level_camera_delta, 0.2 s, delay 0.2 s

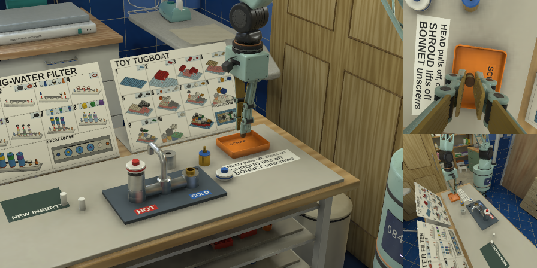R 135 782 1648, -1 100 -2, -48 1 88, 15. Camera 886, 0 44 90, 100 -1 0

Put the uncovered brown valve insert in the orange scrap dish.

R520537528502500499485
